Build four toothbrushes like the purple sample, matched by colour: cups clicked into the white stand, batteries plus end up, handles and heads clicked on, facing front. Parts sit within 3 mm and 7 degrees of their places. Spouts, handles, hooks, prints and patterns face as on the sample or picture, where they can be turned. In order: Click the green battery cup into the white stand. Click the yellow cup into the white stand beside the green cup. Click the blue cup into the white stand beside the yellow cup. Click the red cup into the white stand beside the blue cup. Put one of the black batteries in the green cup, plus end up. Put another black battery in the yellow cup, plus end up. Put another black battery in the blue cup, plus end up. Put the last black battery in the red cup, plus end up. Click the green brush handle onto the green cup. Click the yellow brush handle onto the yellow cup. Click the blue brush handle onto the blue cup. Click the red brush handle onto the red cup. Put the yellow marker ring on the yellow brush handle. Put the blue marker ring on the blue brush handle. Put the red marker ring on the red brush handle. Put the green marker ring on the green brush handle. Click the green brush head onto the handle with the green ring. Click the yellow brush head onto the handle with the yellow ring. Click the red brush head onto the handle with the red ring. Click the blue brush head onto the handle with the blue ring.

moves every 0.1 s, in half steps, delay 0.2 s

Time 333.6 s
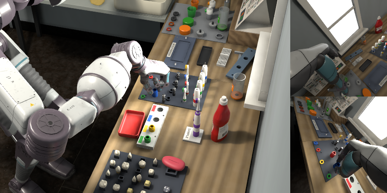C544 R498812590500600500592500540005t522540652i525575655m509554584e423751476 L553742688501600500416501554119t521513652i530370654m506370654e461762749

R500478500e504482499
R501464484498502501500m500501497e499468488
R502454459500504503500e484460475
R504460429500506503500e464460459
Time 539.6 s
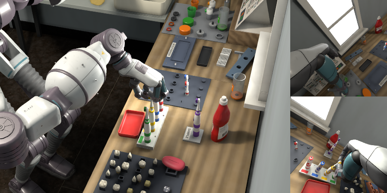C544 R494780542508600497593492463000t524543632i527571635m509555578e400735457 L553742688501600500416501554119t521513652i530370654m506370654e461762749

hold
R500500500
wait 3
Rt501504499i501494497
R500504500t500501500i500498499
R502508499t500499500i500501500
hold
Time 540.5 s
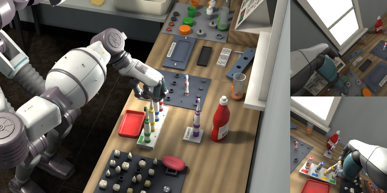C544 R494780542508600497593492463000t524542633i527571635m509555578e400735457 L553742688501600500416501554119t521513652i530370654m506370654e461762749

Rt500499500i500501500
Rt500499500i500501500
Rt500496500i499504500
Rt500492502i498509501m500499505
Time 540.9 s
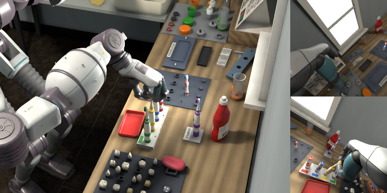C544 R494781542508600497593492463002t524541632i527572635m509555578e400735457 L553742688501600500416501554119t521513652i530370654m506370654e461762749

Rt500492501i499508501m500498508
Rt500497500m500498509
R500498500t500502500i500501500m500500508
R500492503501500502500m500501506
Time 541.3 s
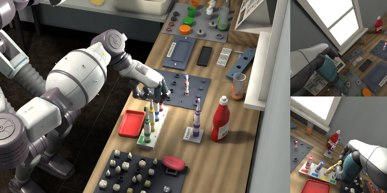C544 R494781542508600497593492463012t524534633i526581636m509553587e400736457 L553742688501600500416501554119t521513652i530370654m506370654e461762749

R501488504m500501504
R502490513502500506500m500501503
R503496520504500509500
R502500523503500510500m500500501
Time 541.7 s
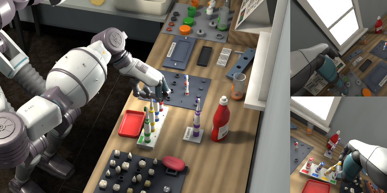C544 R494779543506600498593494463011t524536633i526581636m509554592e402735457 L553742687501600500416501554119t521513652i530370654m506370654e461762749

R497502520502500509500
R492500516502500506500
R490500510
R488500507
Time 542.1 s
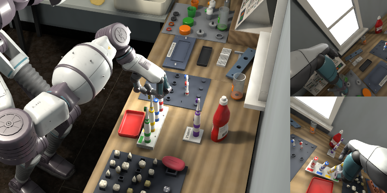C544 R493779548500600500593500463010t524537633i526581636m509554593e406735460 L553742688501600500416501554119t521513652i530370654m506370654e461762749

R488504504
R492510503e498496497
R496514501e497502500
R500514500e497506500
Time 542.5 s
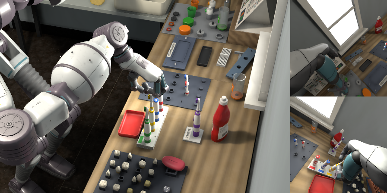C544 R491781549500600500593500463010t524537633i526581636m509554593e406735460 L553742688501600500416501554119t521513652i530370654m506370654e461762749

R500518500
R500522500
R499524498
R500526497m500501503
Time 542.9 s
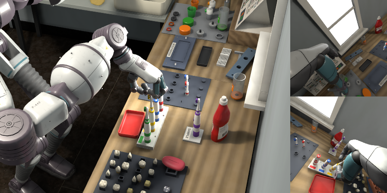C544 R491782549500600500593499463010t524537633i526581636m509554591e406736460 L552742688501600500416501554119t521513652i530370654m506370654e461762749

R500528497
R499534498
R500536500m499501505
R499536498
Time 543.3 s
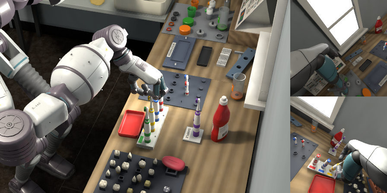C544 R492783549502600499593498463010t524537633i526581636m509554589e405737460 L552741688501600500416501554119t521513652i530370654m506370654e461762749

R499536498
Rm500501507
hold
R499532498m500501508
R497514500
R497494500m499502509e496490495
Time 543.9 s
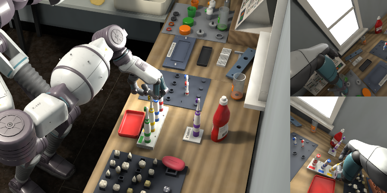C544 R492783549502600498593497463010t524537633i526581636m509554589e406737460 L552742688501600500416501554119t521513652i530370654m506370654e461762749

R497472500m500501507e499478496
R501458502e503474498
R506466508m500500499
R517490520501504502500m500500496
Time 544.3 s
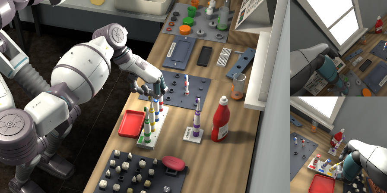C544 R491778549500600500593500463011t524537633i526581636m508555599e406733460 L553742687501600500416501554119t521513652i530370654m506370654e461762749

R534510539500506500500m500500496
R548522557500508500500m500499497e573512550
R559530568500510500500m500499498e584516565
R564534575500510500500e586516571
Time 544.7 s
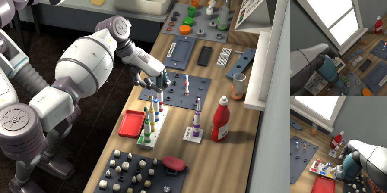C544 R497778556500600501591501459011t524537633i526581636m508555595e416734466 L553742687501600500416501554119t521513652i530370654m506370654e461762749

R563536578499510498500
R562538576499512498500
R562538576499512498500e571522582
R562540576499510498500e565520584
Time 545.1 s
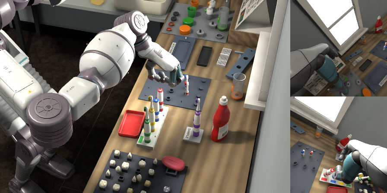C544 R509784570499600500588501453010t524537633i526581636m508554593e433738482 L553742688501600500416500554119t521513652i530370654m506370654e461762749

R561540574499510498500e559524586
R556544568502510499500e549528578
R544548552500510497500e535526564
R531548534500508497500e522524546
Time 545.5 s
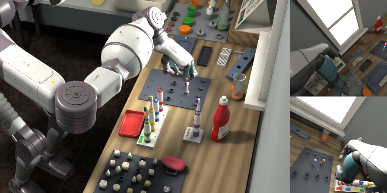C544 R523794587498600501584502446010t524537633i526581636m508554593e446743499 L553742688501600500416500554119t521513652i530370654m506370654e461762749

R516540518
R505530506
R500516500
hold
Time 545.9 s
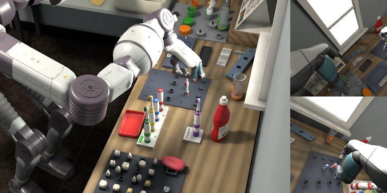C544 R527802592499600501582501443010t524537633i526581636m508554593e449747506 L553742688501600500416501554119t521513652i530370654m506370654e461762749

hold
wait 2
R500502500500502500500
R502504499
R502508499
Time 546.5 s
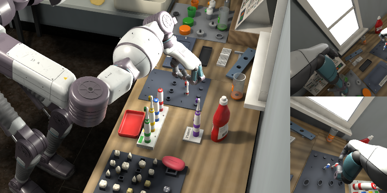C544 R527803592500600501582501443010t524537633i526581636m508554593e448748506 L553742688501600500416501554119t521513652i530370654m506370654e461762749

R500510500
R500510500
R500510500
R500510500
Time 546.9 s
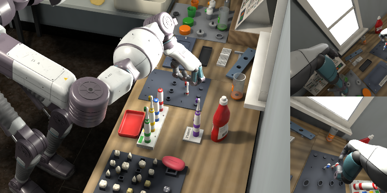C544 R527804592500600501581501442010t524537633i526581636m508554593e448749506 L553742688501600500416501554119t521513652i530370654m506370654e461762749

R500510500
R500510500
R499510498
R499510498
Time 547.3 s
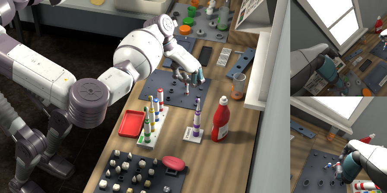C544 R528806592500600501581501442010t524537633i526581636m508554593e448750506 L553742688501600500416501554119t521513652i530370654m506370654e461762749

R500510500
R500510500
hold
R500502500
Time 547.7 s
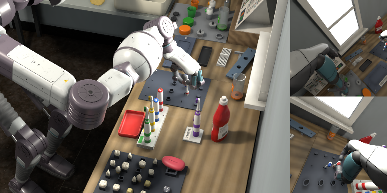C544 R527809591500600501581501442010t524537633i526581636m508554593e448752506 L553742688501600500416501554119t521513652i530370654m506370654e461762749

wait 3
Rt500501500i500498500
Rt500504500i500495500
hold
Rt500504500i501495500
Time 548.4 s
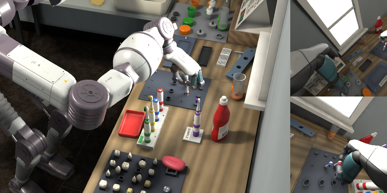C544 R528809591500600501581501442008t524538634i526579636m508554593e448752506 L553742688501600500416501554119t521513652i530370654m506370654e461762749

Ri501495500
Rt500502500i501495500
Rt500503500i500495500
Rt500499499i500499499
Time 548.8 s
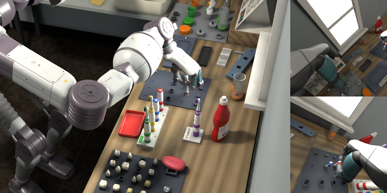C544 R528809591500600501581501442002t524541634i527573636m508554593e448752506 L553742688501600500416501554119t521513652i530370654m506370654e461762749

Rt500503498i500497498m500500498
Rt501506496i501494496m500499496
Rt501508496i501493496
Rt501507497m500500496
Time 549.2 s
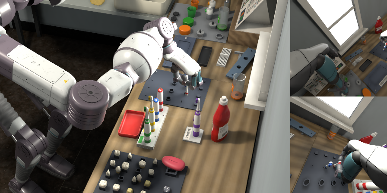C544 R528809591500600501581501442001t524542633i527571635m508554592e448752506 L553742688501600500416501554119t521513652i530370654m506370654e461762749

Rt501507498i501493497m500500496
Rm500500496
Rm500500496
R500498500
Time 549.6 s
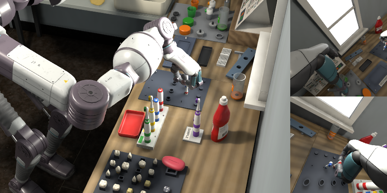C544 R528809591500600501581501442000t524543632i527571635m508554587e448752506 L553742688501600500416501554119t521513652i530370654m506370654e461762749

R500486500m500500496e503486498
R499468498e504478495
R488446491499496498500m500500496e498468481
R477432480498492497500e489464466
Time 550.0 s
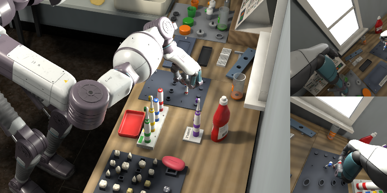C544 R527807591500600501581501442000t524543632i527571635m509554582e448749506 L553742688501600500416501554119t521513652i530370654m506370654e461762749

R461428464498490497500m500501498e478460447
R450430453498490497500e468462437
R440436447498488497500e458462427
R439438446498488497500e454462429
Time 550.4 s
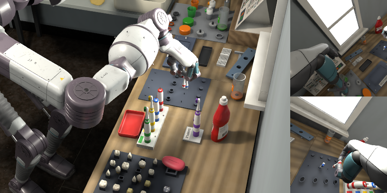C544 R522794586502600499584498447000t524543632i527571635m509554579e444742496 L553742688501600500416501554119t521513652i530370654m506370654e461762749

R439440446499488498500e450462430
R442442449497490500500
R448454454497492500500
R460468463497492500500
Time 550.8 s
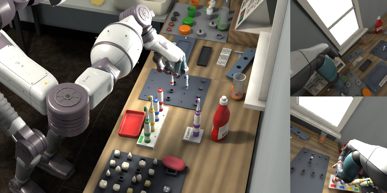C544 R508779574506600498589494455000t524543632i527571635m509555579e434734481 L553742688501600500416501554119t521513652i530370654m506370654e461762749

R474490475
R486506488
R495510496
hold
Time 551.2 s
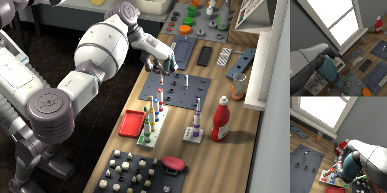C544 R502776568507600497590493458000t524543632i527571635m509555579e427733475 L553742687501600500416501554119t521513652i530370654m506370654e461762749

hold
R500500500
hold
hold
R500502500500498500500
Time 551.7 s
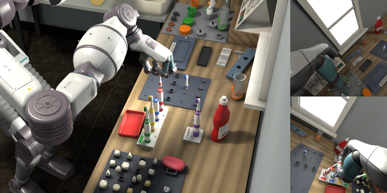C544 R501777568506600497590493458000t524543632i527571635m509555579e427733475 L553742688501600500416501554119t521513652i530370654m506370654e461762749

R500504500502496499500
R499506498502494499500
R500506497
R502508499
R501510502
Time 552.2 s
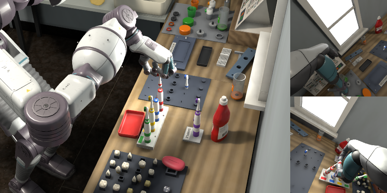C544 R501778568507600497592493461000t524543632i527571635m509555579e426734474 L553742687501600500416501554119t521513652i530370654m506370654e461762749

R500510500e499498498
R500508500
R500506500
R498506501
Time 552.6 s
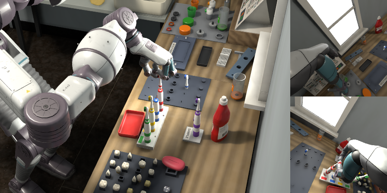C544 R502779568507600497592493461000t524543632i527571635m509555579e426734474 L553742688501600500416501554119t521513652i530370654m506370654e461762749

hold
R500500500
hold
hold
